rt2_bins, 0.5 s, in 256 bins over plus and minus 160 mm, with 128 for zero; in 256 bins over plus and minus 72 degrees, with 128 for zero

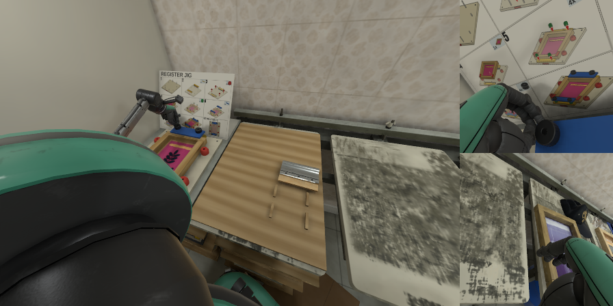R 431 -341 953, 5 -3 -100, 100 -3 5, 96, tips 15 -12 123, 21 106 124, 4 106 125, -13 107 122, -28 104 102. L 350 762 872, 0 1 -100, -66 -75 -1, 0, tips 8 -55 113, 23 -63 124, 7 -61 123, -11 -43 56, -22 -42 51. Base. Head 45 38. Camera 106 93 1287, 47 54 -70, 70 -71 -7

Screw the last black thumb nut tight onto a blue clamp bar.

0 128 128 128 128 128 128 0 128 128 128 128 128 128 128 128 128 128 128 128 128 128 128 128 128 129 128 128 101 255 132 125 128 128 132 127 127 133 128 128 128 128 128 128 128 128 128 128 128 128
